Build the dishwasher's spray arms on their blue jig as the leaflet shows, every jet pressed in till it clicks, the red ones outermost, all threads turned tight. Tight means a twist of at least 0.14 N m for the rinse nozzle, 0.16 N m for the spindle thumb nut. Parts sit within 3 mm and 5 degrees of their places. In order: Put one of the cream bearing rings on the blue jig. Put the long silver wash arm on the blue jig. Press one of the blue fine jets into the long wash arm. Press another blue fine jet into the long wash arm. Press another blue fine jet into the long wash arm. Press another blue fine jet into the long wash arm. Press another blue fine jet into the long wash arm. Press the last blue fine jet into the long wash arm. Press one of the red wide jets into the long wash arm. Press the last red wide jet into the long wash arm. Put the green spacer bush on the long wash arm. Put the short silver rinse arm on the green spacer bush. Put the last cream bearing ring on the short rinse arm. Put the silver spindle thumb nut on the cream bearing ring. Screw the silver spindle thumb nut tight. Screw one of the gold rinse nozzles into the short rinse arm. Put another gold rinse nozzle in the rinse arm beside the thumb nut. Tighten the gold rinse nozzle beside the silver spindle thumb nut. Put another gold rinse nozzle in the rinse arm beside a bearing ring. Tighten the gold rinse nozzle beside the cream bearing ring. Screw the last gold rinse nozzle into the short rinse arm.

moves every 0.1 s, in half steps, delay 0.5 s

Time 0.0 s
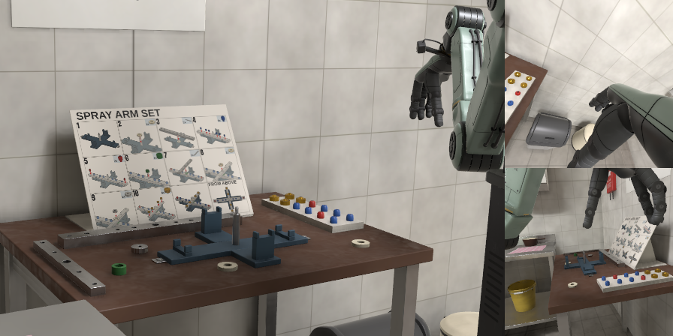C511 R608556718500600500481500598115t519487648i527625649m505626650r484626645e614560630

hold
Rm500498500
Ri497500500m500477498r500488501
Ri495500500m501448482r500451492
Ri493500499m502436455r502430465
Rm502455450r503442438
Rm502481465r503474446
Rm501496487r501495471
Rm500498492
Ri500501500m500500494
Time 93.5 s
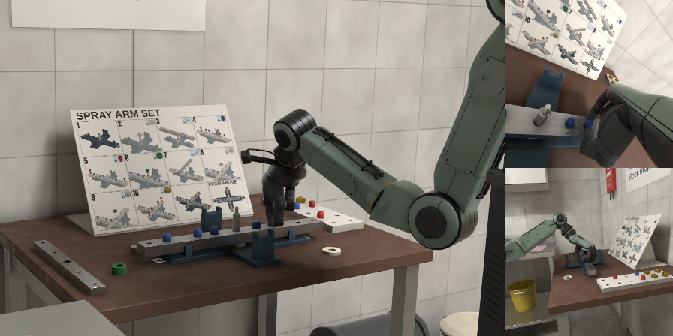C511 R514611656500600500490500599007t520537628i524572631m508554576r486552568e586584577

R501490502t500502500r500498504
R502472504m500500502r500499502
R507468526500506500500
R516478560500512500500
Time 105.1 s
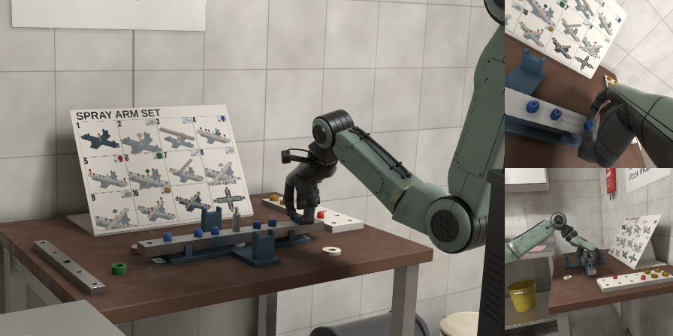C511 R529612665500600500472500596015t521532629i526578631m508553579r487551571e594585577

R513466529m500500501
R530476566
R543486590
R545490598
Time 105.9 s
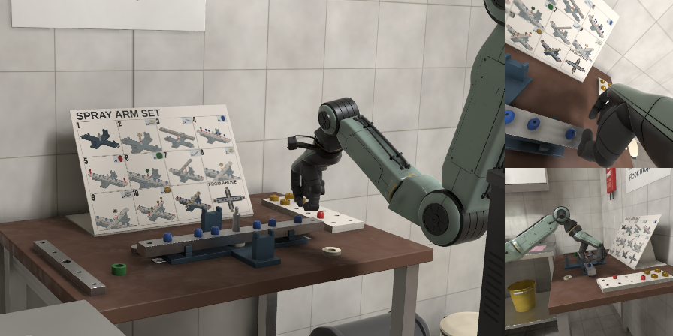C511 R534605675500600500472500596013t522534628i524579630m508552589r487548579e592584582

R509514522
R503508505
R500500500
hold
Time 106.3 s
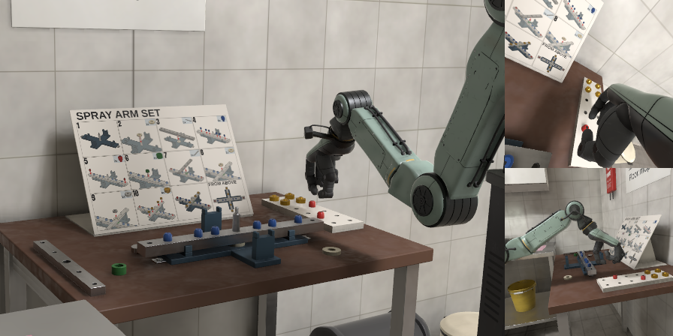C511 R543603696500600499472501596013t522534628i524579630m508552590r487548579e591579596

hold
hold
R500518500
R500534500
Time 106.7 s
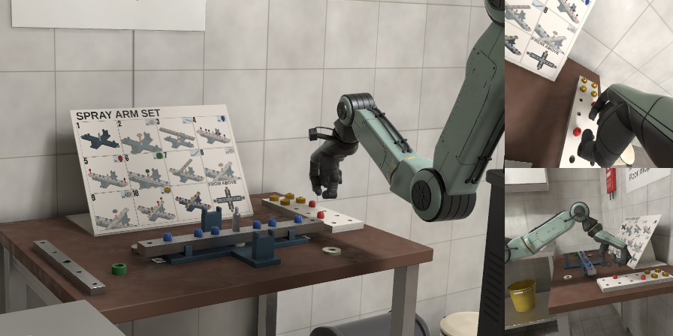C511 R545605701500600500472500596013t522534628i524579630m508552590r487548579e591578600

R500544500500502500500
R499544503
R498538501
R500528500
R502514499
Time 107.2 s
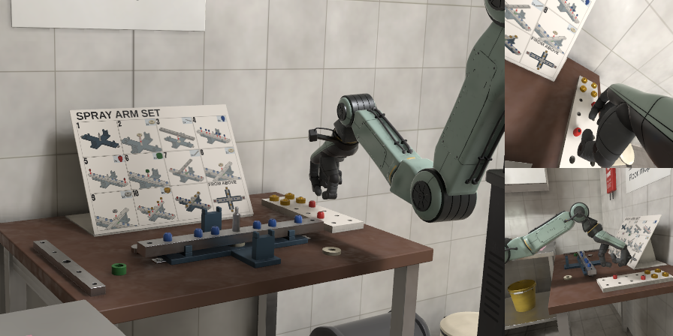C511 R545606701500600500472500596013t522534628i524579630m508552590r487548579e591578599

R502504499
hold
hold
Rt500501500i499498500
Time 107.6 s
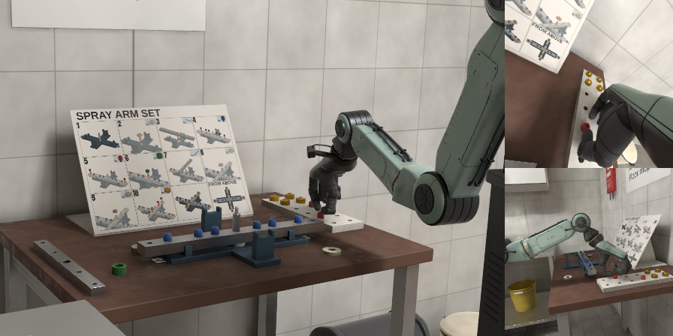C511 R545616701500600500473500596013t522534628i524579630m508552590r487548579e592579597

Rt500505500i500495500
hold
Ri500495500
Ri500495500
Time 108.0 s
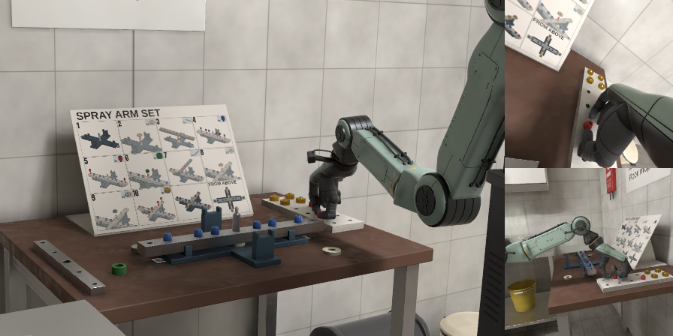C511 R545618701500600500473500596013t522534628i524579630m508552590r487548579e592579596

Rt500497500i500495500
Rt501500499i501497498m500500499
Rt501505497i501495496m500500496r500500497
Rt501510496i501493496r500500496
Ri501494497m500500496
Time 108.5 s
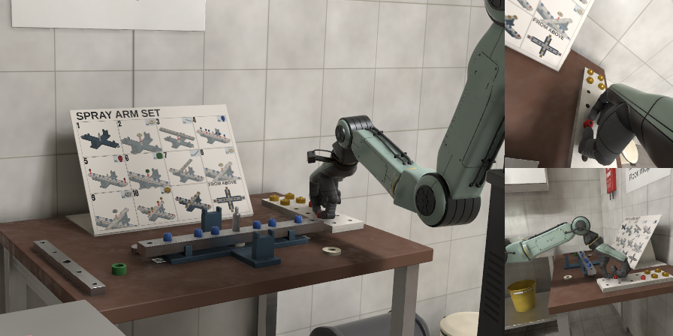C511 R545618701500600500473500596006t522538629i524574631m508552590r487548579e592579596

Rt501510497i501492497m500500496r500500497
Rm500500496r500500497
Ri501491496m500500496r500500497
R500498500t501509496i502490496m500500496r500501497
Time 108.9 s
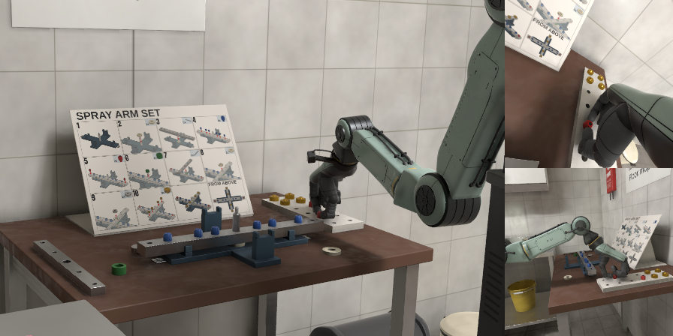C511 R545618701500600500473500596005t522537628i524570630m508552588r487548579e592579596

R500490500m500500496r500501497
R500478500
R498468496m500501497r500501497
R496464488500498500500
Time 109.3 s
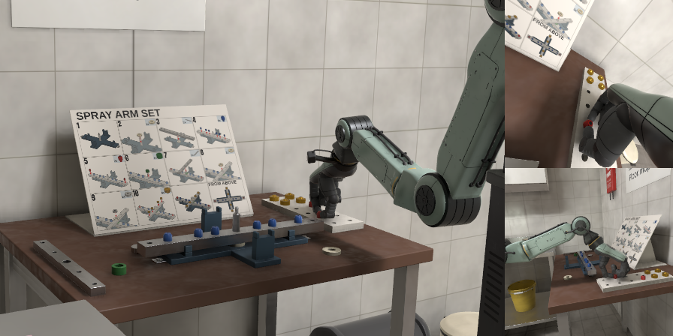C511 R545618701500600500473500596003t522539628i524571630m508553583r487548574e592579596

R489466463500492500500
R481472433500488500500r500502499
R477474417500486500500
R477472413497486499500
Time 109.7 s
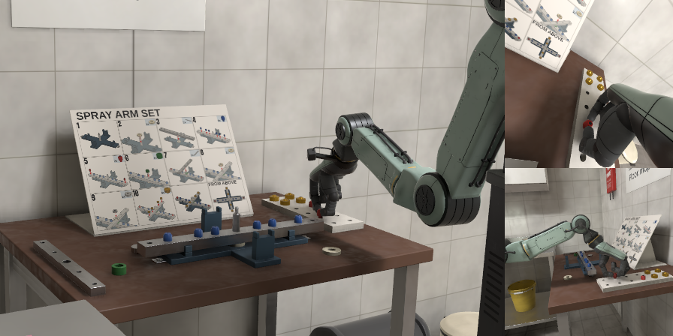C511 R545615701500600500473500596003t522539628i525570631m508553578r487549570e592579597

R478474415497486499500
R479480425498486501500
R485496449498490501500
R493510474497494499500
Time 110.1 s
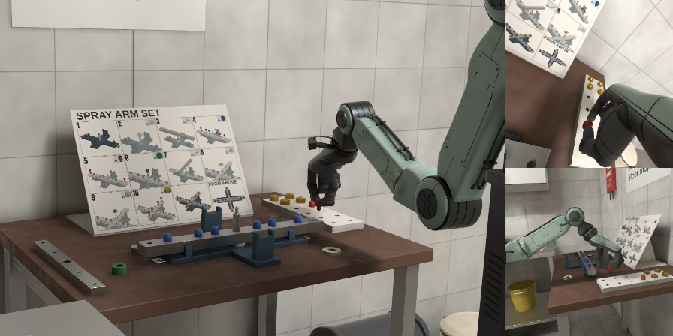C511 R543608693500600501468499595004t522539628i525570631m508554576r487550568e593581593

R497510490
hold
hold
hold
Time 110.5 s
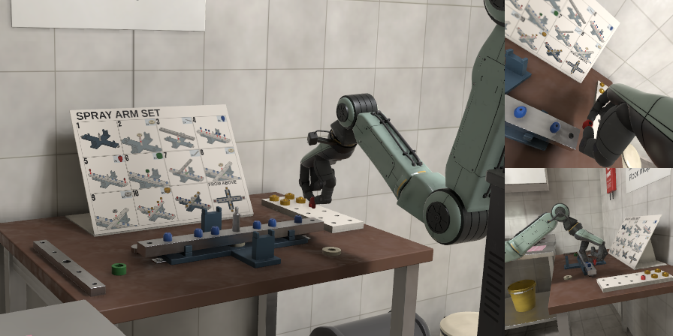C511 R538602675500600501459499591004t522539628i525570631m508554576r487552567e595584583

hold
R502512499
R504526498
R504528498
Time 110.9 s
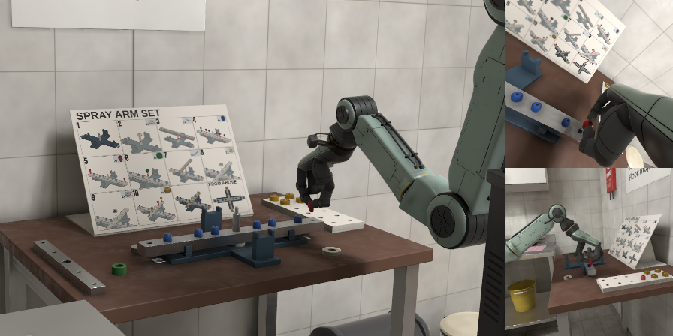C511 R537604671500600500456500590004t522539628i525570631m508554576r487552567e596585581

R502522499
R500520500
R500518500
hold
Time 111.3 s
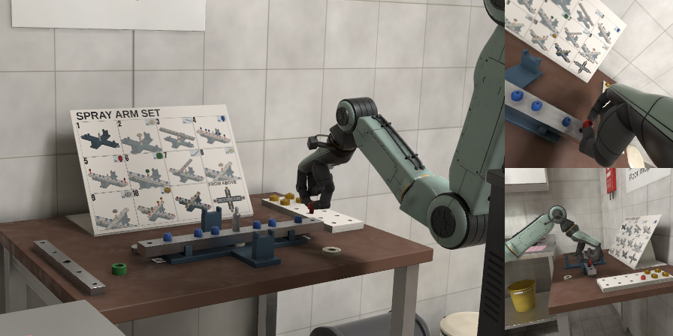C511 R537606671500600500456500590004t522539628i525570631m508554576r487552567e596585580

R500504500
Rt502509497
hold
Rt503512496i502489494
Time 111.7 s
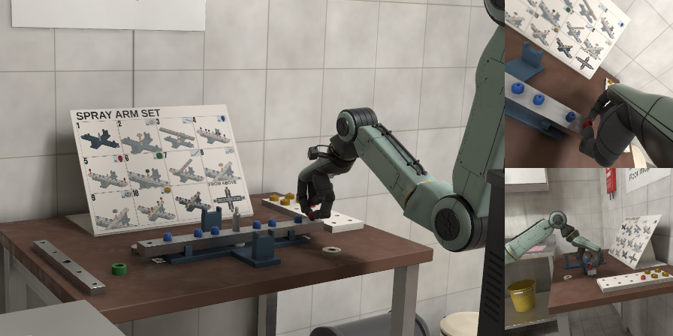C511 R538611671500600500456500590004t522539628i525570631m508554576r487552567e597585578

R500510500t503517492i503484490
R500516500t503518492i503483490
R499522498t503519492i503482490
R499526498
R499524498499500498500
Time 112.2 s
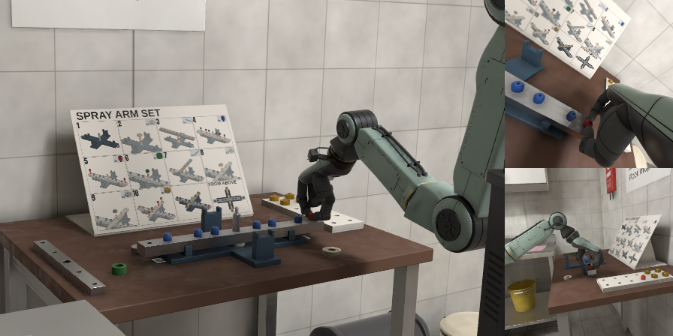C511 R538611671500600500456500590004t522539628i525570631m508554576r487552567e597585578

R499518498
R499508498
R499500498
R497492499
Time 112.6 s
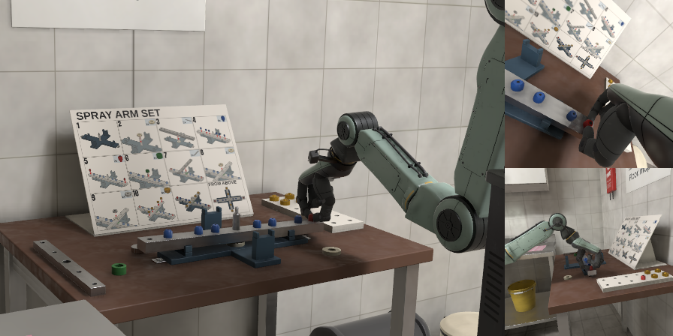C511 R538612671499600500457499590003t522540628i525570630m508554576r487552567e598585578

R499486498
hold
R500494500
hold
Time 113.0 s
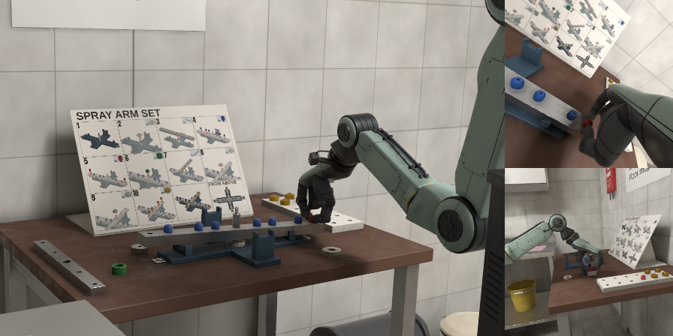C511 R538613671499600500457499590003t522540628i525570630m508554576r487552567e598585577

hold
hold
R500502500
R500506500
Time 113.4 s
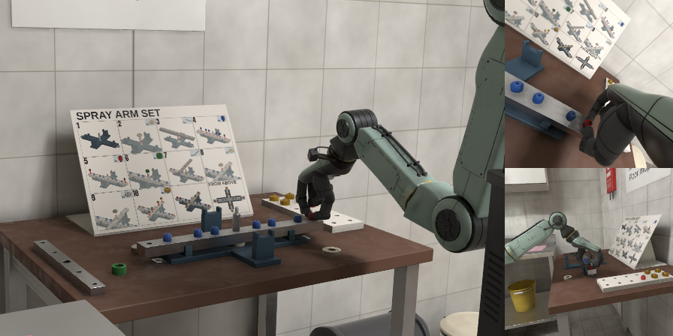C511 R538611671500600500457500590003t522540629i525571631m508554576r487552567e597585578

R500506500
hold
hold
Rt501509496i501490495
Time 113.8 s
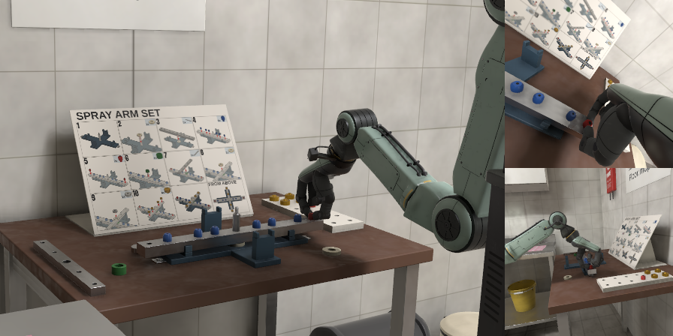C511 R538611671500600500457500590003t522540629i525571631m508554576r487552567e597585578

Rt500500501i500499500
Rt500499500i500501500
hold
Rt500499499i500501499
Ri500501500
Rt501495501i500505500m500500501r500500501
Rt501493501i499508500m500499506r500498505
Rt500495500i498508499m500500507r500497508
